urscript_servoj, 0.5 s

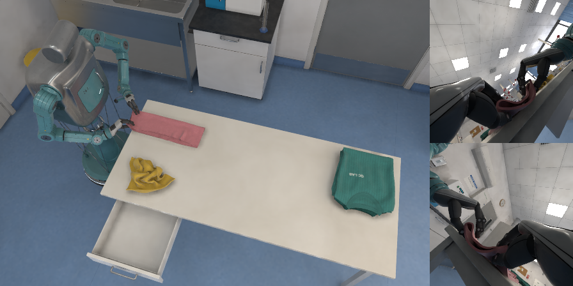R joints -21 9 -20 99 -41 32 38, 336 -20 844, 64 58 -50, 37 34 87, 1, tips 15 35 126, 21 52 126, 5 51 127. L joints 13 45 -79 100 -117 -49 143, 329 70 842, 67 -55 -50, -38 32 -87, 8, tips 16 -34 125, 21 -55 126, 4 -58 126. Torso joints 348. Base. Camera 1263 -1057 2678, -18 49 -85, 95 30 -3
servoj([-0.3599, 0.1517, -0.3472, 1.7259, -0.7231, 0.5670, 0.6634]) # right
rq_move(251) # right
set_thumb([0.015, 0.035, 0.126]) # right
set_index([0.021, 0.052, 0.126]) # right
set_middle([0.005, 0.051, 0.127]) # right
servoj([0.2340, 0.7817, -1.3781, 1.7529, -2.0457, -0.8602, 2.4939]) # left
rq_move(234) # left
set_thumb([0.016, -0.034, 0.125]) # left
set_index([0.021, -0.055, 0.126]) # left
set_middle([0.004, -0.058, 0.126]) # left
set_torso([0.348])
set_base([0.000, 0.000, 0.0000])

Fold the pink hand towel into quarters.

rq_move(255) # right
set_thumb([0.020, 0.076, 0.106]) # right
set_index([0.019, 0.028, 0.113]) # right
set_middle([0.005, 0.035, 0.118]) # right
servoj([0.2331, 0.7819, -1.3802, 1.7490, -2.0489, -0.8644, 2.4970]) # left
rq_move(255) # left
set_thumb([0.015, -0.038, 0.124]) # left
set_index([0.021, -0.049, 0.125]) # left
set_middle([0.004, -0.048, 0.125]) # left
